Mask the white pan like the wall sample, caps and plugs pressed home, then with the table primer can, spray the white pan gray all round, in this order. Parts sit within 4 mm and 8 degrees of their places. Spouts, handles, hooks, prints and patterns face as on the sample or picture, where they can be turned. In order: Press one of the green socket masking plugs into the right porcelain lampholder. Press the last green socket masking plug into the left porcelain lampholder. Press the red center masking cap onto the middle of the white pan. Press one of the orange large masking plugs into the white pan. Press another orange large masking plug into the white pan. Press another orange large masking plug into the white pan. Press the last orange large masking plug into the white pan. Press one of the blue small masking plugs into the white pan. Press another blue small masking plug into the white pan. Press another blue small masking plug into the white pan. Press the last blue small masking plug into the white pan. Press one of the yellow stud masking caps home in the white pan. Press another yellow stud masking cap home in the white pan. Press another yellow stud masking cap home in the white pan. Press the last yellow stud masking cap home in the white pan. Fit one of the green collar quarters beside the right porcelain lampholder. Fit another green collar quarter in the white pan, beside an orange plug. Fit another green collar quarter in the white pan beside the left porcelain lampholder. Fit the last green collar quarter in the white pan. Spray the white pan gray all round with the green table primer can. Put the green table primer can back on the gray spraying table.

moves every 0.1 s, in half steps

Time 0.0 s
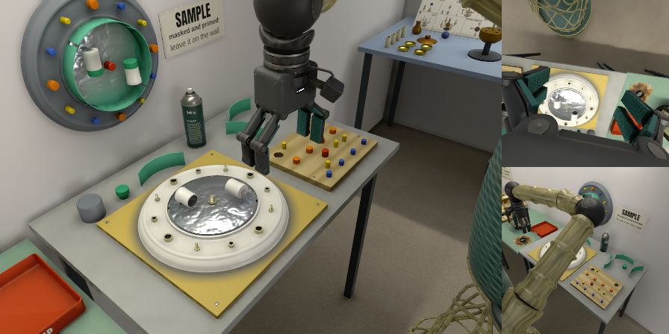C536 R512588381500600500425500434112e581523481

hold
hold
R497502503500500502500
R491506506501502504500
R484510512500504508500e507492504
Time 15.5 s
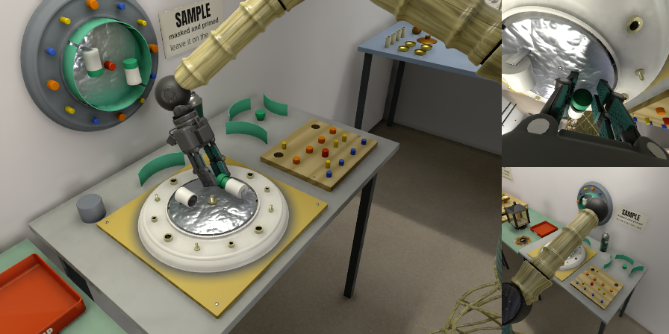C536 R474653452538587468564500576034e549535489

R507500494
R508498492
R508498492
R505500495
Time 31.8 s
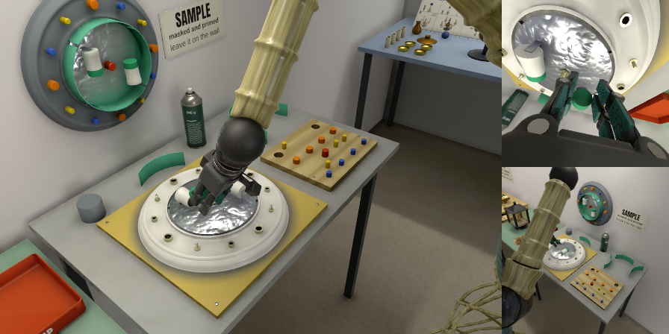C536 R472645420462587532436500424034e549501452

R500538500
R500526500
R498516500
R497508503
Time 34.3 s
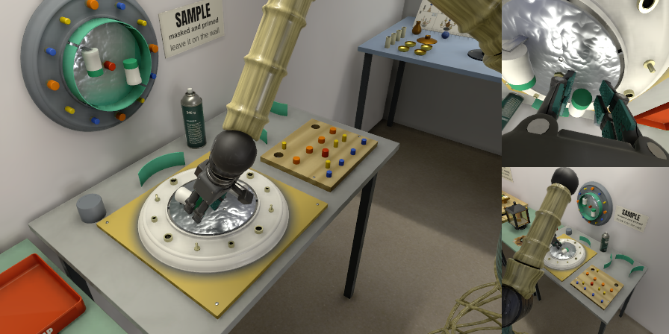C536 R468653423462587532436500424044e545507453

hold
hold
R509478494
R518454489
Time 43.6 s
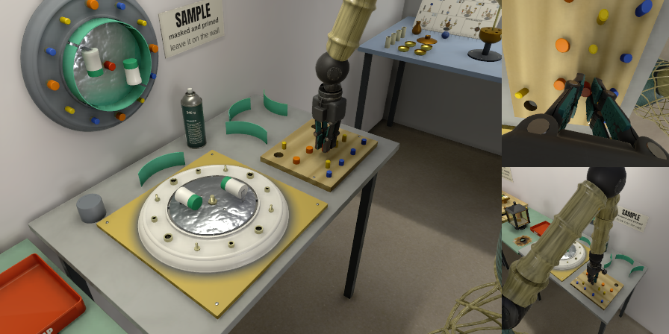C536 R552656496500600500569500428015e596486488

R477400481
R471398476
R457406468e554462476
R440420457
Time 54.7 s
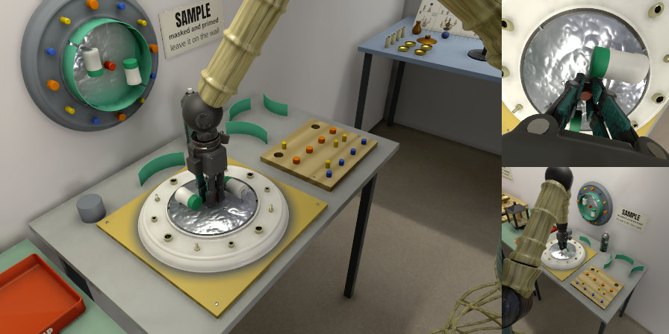C536 R473656436499600500569500428015e546503447

hold
R499506496
R497506497
R498506499
hold
R496506499
R496506501
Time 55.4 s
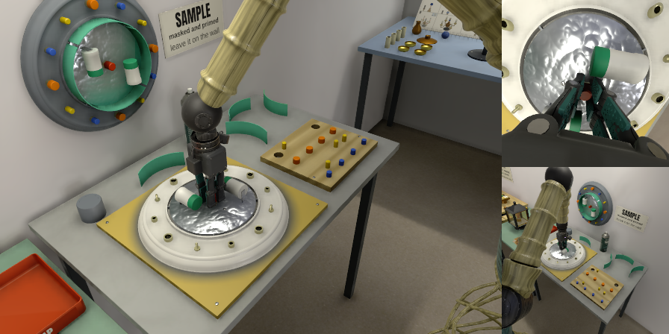C536 R473656436500600500569500428015e546504447

R497504503
hold
R499506502
R499506504
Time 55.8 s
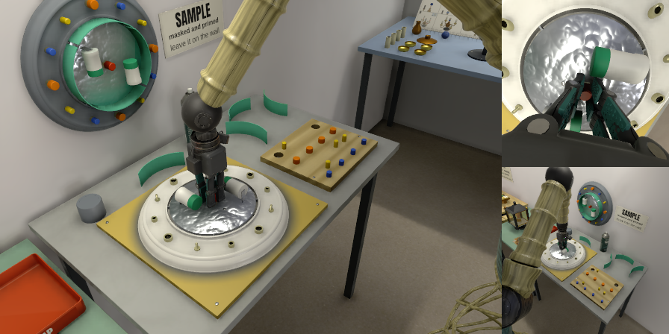C536 R472656436500600499569500428015e546504447

R501506504
R502504501
R504506501
R507506502
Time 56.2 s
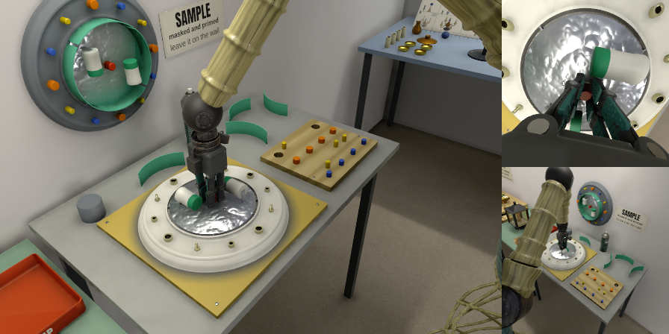C536 R473656436499600499569500428015e546503447

R506506500501500498500
R508506498
R509506496
hold
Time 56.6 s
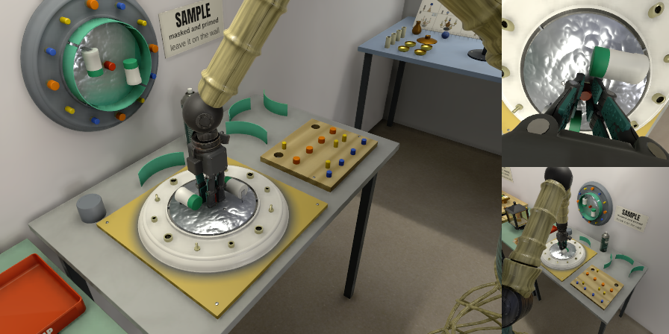C536 R473656436499600500569501428015e546503446

R509508496
R507508496
R503508497
R500506500
R498508500
R497506503
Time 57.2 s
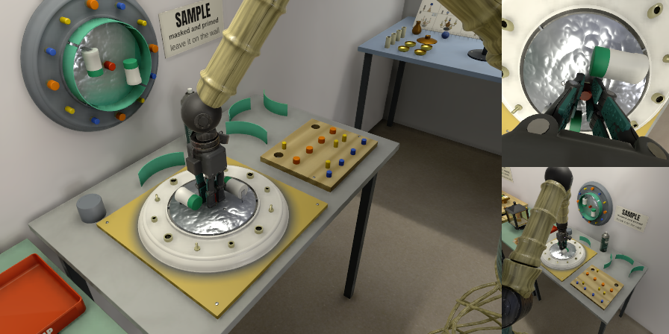C536 R473656436500600500569500428015e546504447

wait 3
R498506500
R496506501
R494506500
hold
R492506502
R488506501
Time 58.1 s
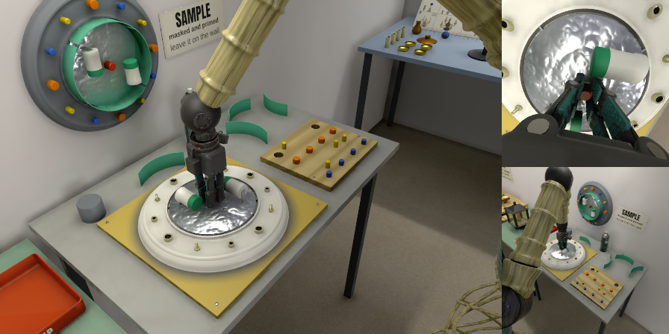C536 R472656436501600500569500428015e546504447

hold
R490504502
R496504501
R498506500500500500500
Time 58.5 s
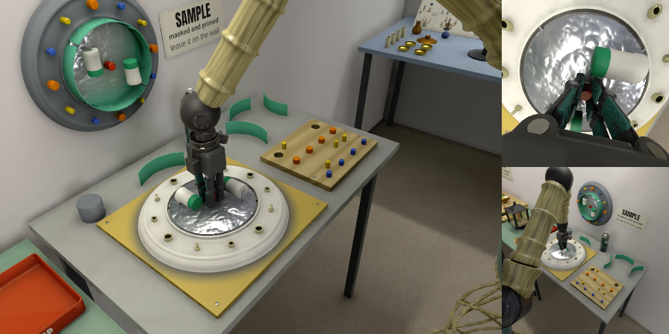C536 R472656436501600500569499428015e546504447

R498502500
hold
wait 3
R500500500
hold
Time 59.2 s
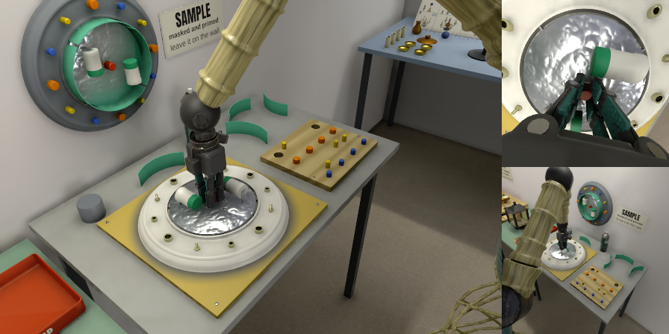C536 R472656436501600500569499428015e546504447

hold
hold
R500500500500500500511
hold
R498500500
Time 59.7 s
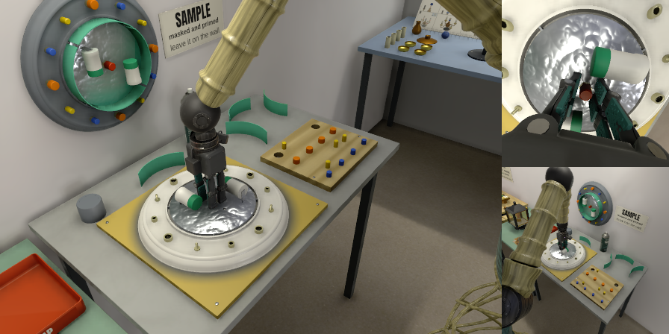C536 R472656436501600500569499428026e546504447

hold
R500496498
R500488498500500502500
R500482500500500502474
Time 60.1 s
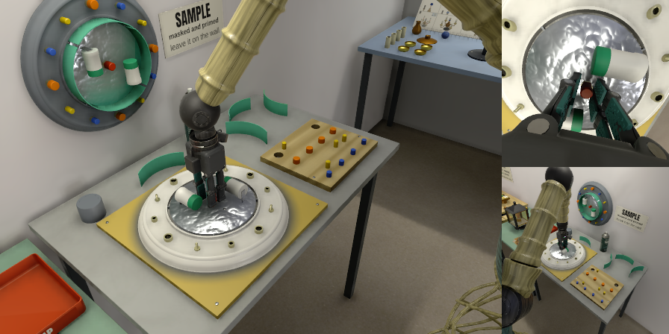C536 R472654436500600500569500428026e546503447

R502486500
hold
R498500500
hold
hold
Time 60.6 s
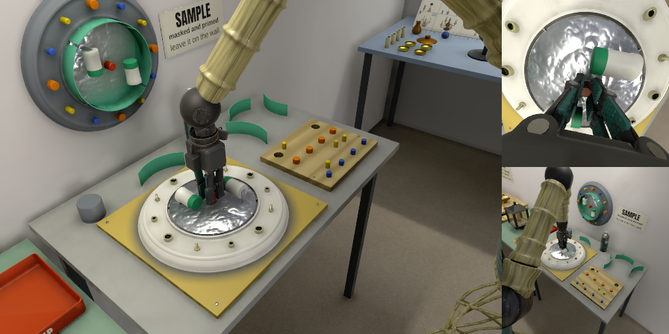C536 R472653436500600500569500428015e547502447

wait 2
R498502500
R498508500
R498514500
R498522500
R498526500
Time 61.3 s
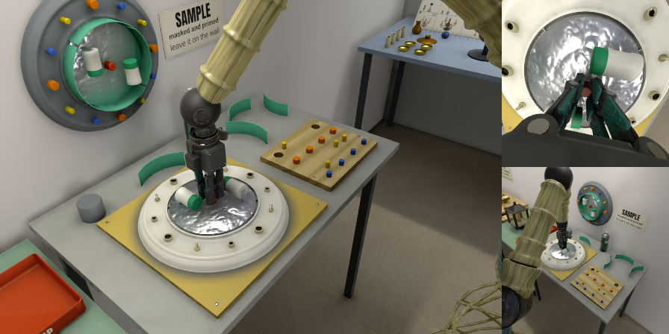C536 R472653436500600500569500428015e547502447

hold
R498526500
hold
hold
R498514500
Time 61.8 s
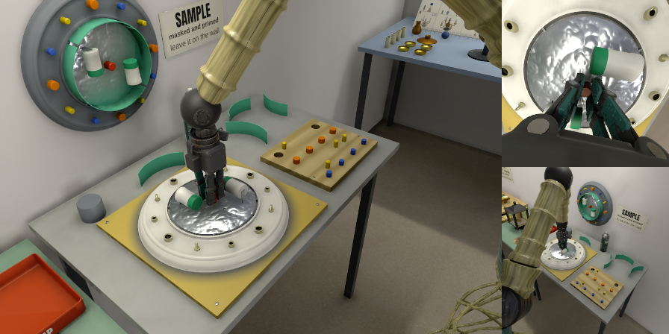C536 R472654436500600500569500428015e546503447

R498506500500500500513
R498504500
hold
hold
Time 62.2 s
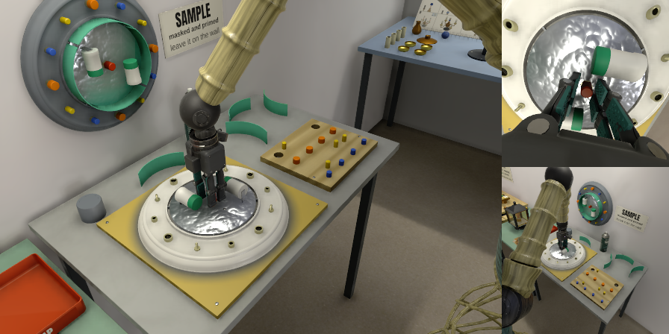C536 R472654436500600500569500428028e546503447

hold
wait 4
R500500500
hold
hold
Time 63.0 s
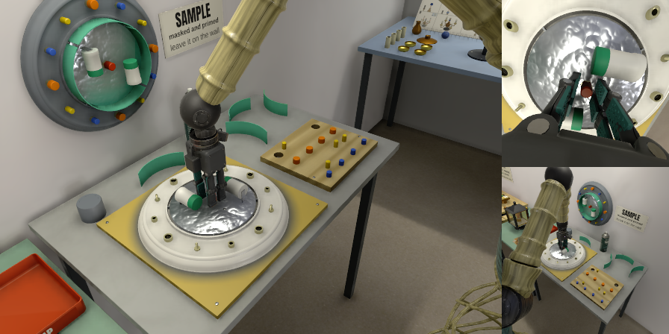C536 R472654436500600500569500428028e547503447

hold
R500478500
R502456501500500500511
R511434510500504500500
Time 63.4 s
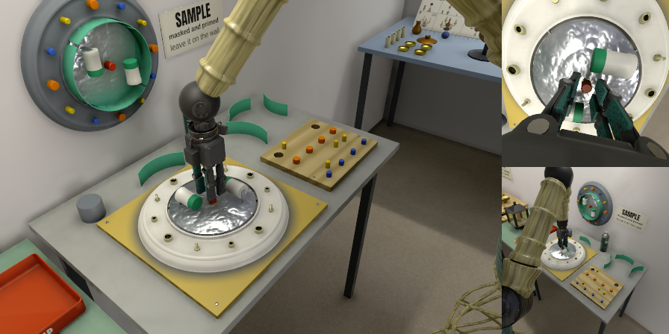C536 R473648437500600500569500428033e549500447

R524428521500510500500
R548448542500528500500
R571476563500544500500
R580492571500552498500
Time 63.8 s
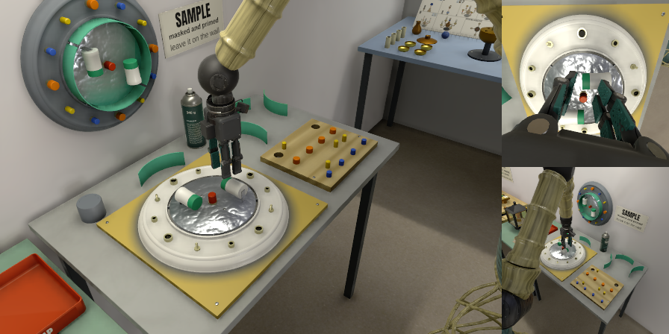C536 R484639447499600500550500413039e560489449

R580498573501554498500
R580500573502554500500
R582498572502554500500
R582498572501554498500
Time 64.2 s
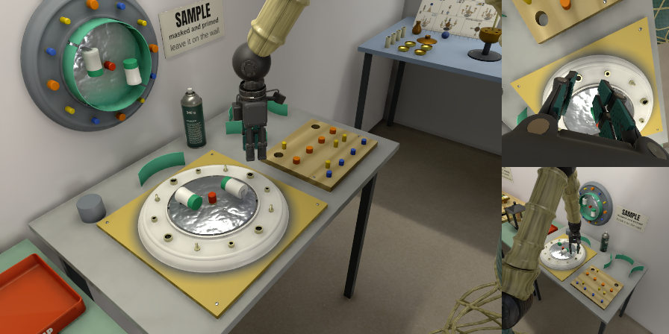C536 R502639463499600500511500401039e568483452

R580500573501554498500
R578500571500552498500
R580500573500554500500
R582504572502554500500
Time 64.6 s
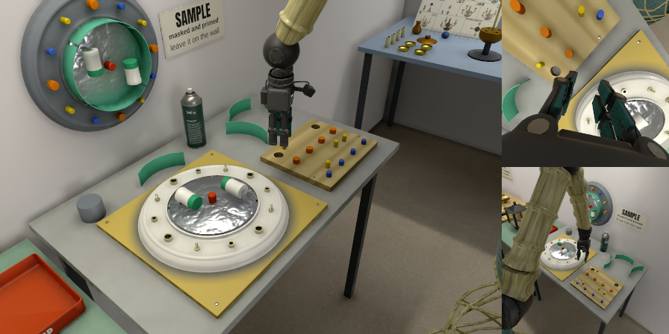C536 R519639480499600499471499404039e576479456

R576516565501550498500
R553548549501538498500
R530580530501522498500
R512586514502510500500
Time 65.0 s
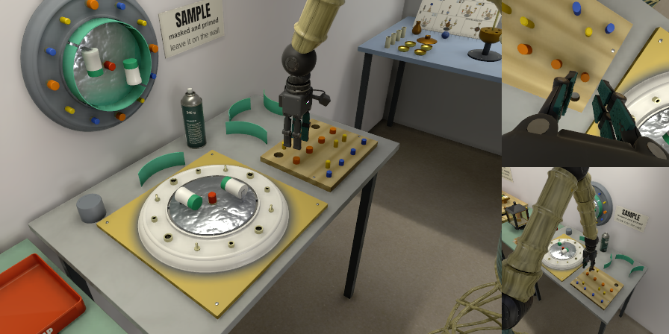C536 R529651489500600499448500414039e574483462

R503572503
R501538498
hold
hold
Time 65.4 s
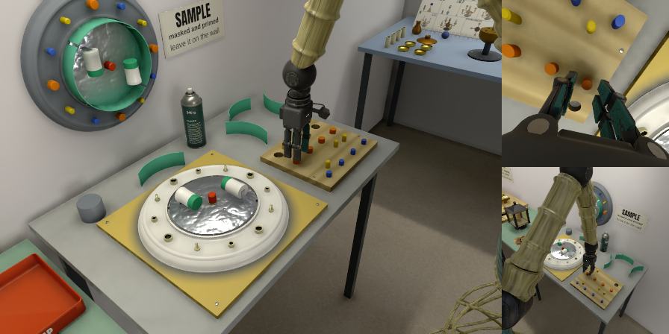C536 R530658489500600500448500415039e568489465

hold
hold
hold
R501516496
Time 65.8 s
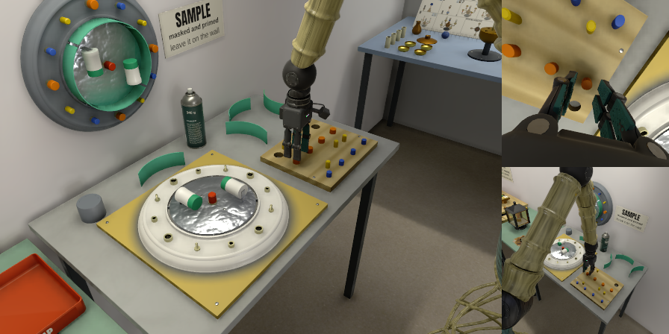C536 R530659489500600500448500415039e568489465

R501532496500500498500
R500532498
R498522500
hold
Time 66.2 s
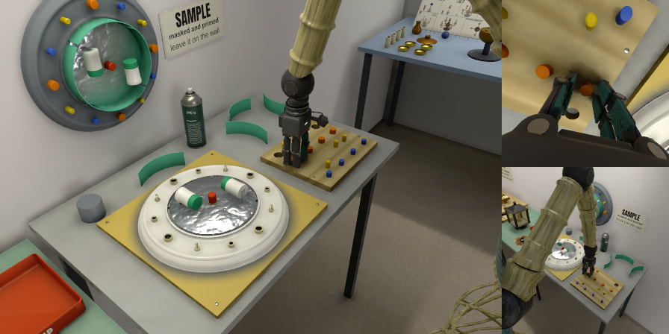C536 R529665489501600500448500415039e564494467

R501500498
R501500498500500500461
hold
hold
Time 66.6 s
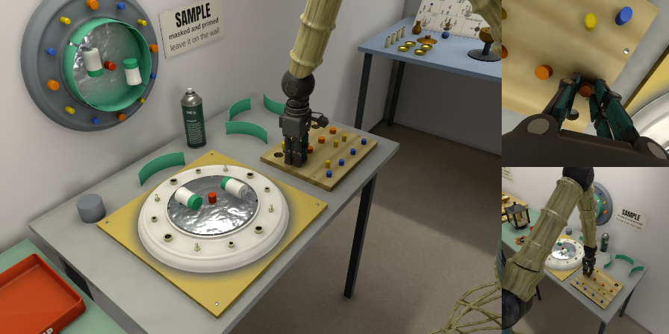C536 R529665488501600500448500415018e564494467

hold
hold
hold
hold
hold
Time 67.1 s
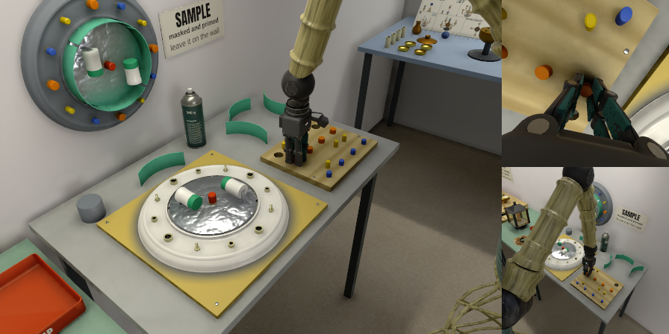C536 R530665488501600500448500415018e564494467

R500484500
R497464497
R488436486
R477418475
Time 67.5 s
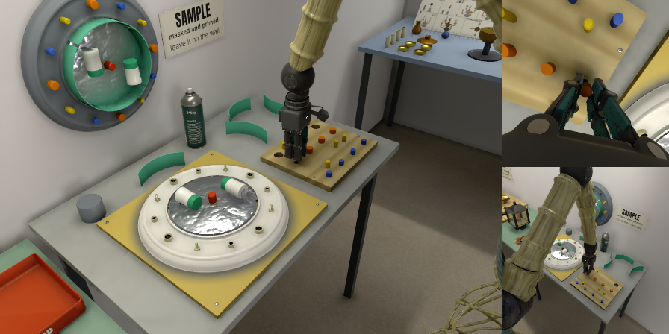C536 R529658488500600500448500415018e568489464

R462412462
R449418451
R437436439500500500500
R429456429
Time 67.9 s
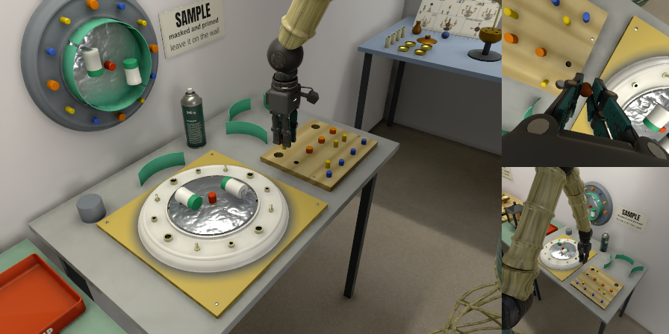C536 R518640477500600500448500415018e572479449

R421476425
R419490421
R420498421
R420500419
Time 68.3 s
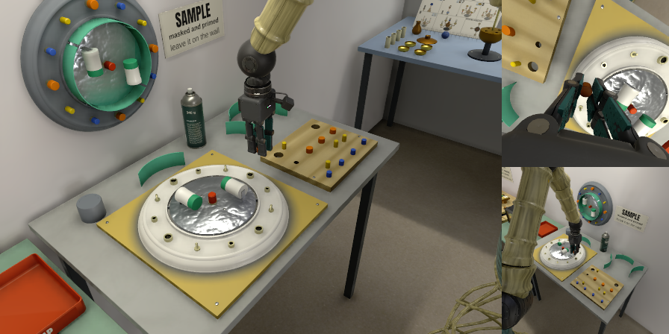C536 R501637460501600500448501415018e565481435

R418500419
R418500419
R419500421
R421500423
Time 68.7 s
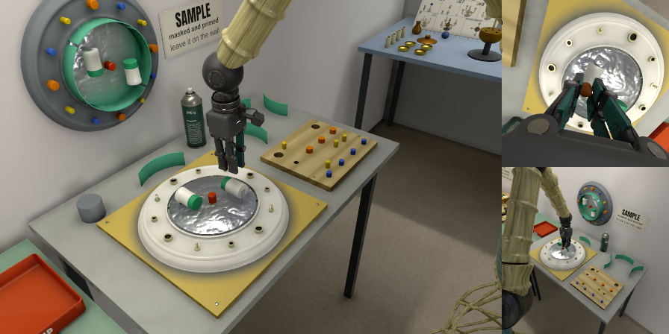C536 R483637443501600500448500415018e556486422

R420500421500500502500
R420502421
R420508419
R421516423
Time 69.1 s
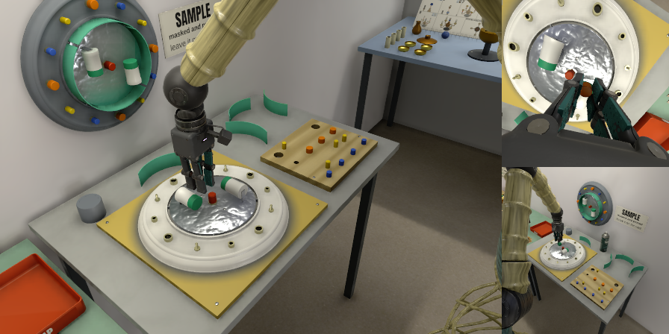C536 R466638425501600500448501415018e548494410

R424534426
R430550433
R445560446
R462560462
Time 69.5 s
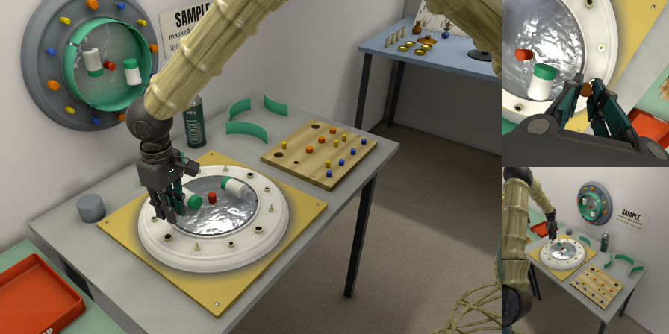C536 R451647410501600500448501415018e538508401

R481538482
hold
hold
hold
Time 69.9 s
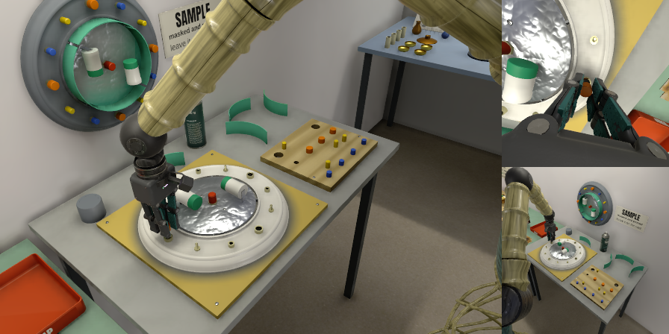C536 R449652408500600500448500415018e536512400

hold
hold
R498500500
R499500502
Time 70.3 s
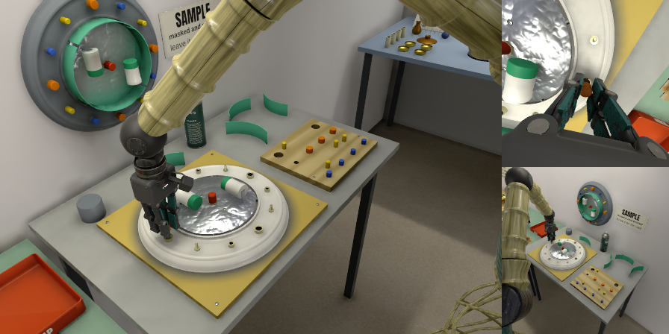C536 R448652408500600500448500415018e535512400

hold
hold
hold
R503506497
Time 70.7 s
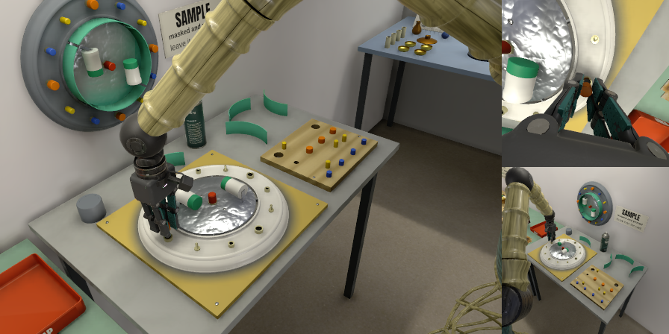C536 R448652408500600500448500415018e535512401

R505514495
R505518495
R501518498
R500518500
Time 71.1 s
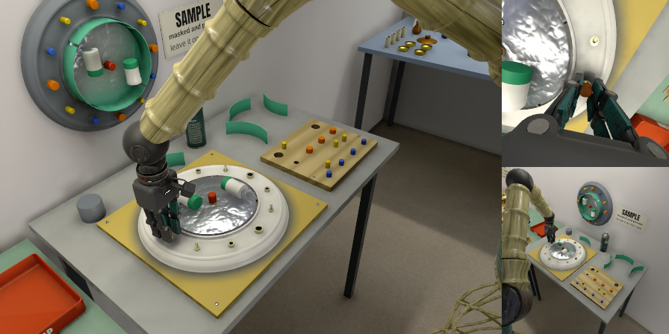C536 R449656407500600500448500415018e534514400

R500518500
R500518500
R500524500
R500524500
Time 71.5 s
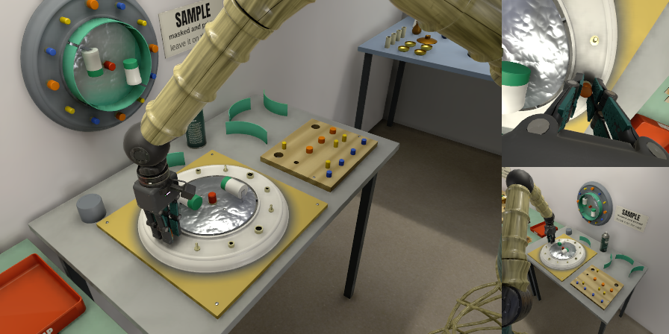C536 R449657407500600500448500415017e534515400

R500524500
hold
hold
R500514500
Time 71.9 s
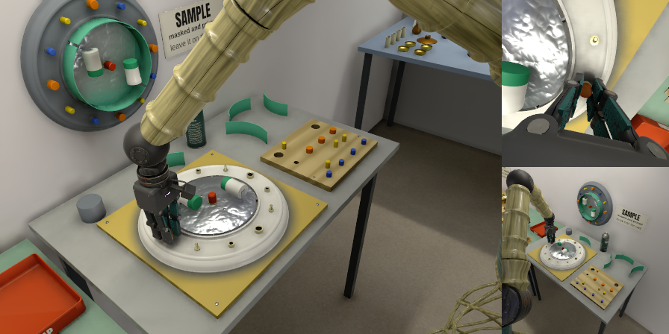C536 R449657407500600500448500415017e534515401

R500506500500500500522
R500504500
R500502500
hold
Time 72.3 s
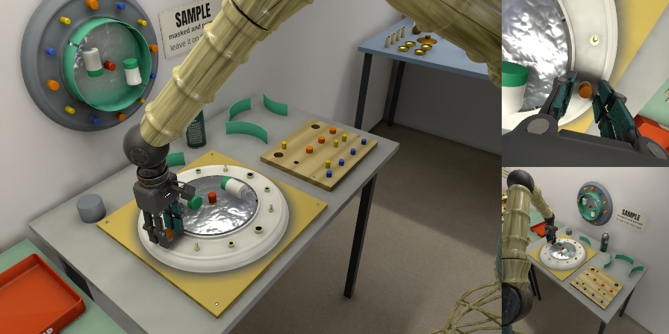C536 R449658407500600500448500415039e534515401

hold
hold
R500478500
R502454501
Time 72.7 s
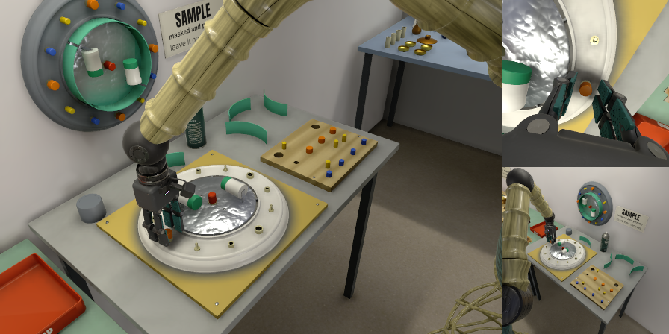C536 R449655408500600500448500415039e534514400

R516436516
R535432534
R550436553
R561448563
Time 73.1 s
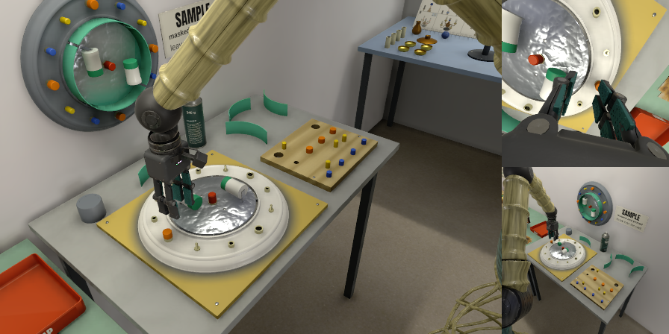C536 R457641416499600500448500415039e542502404

R569464569
R572480575
R575492576
R575496576
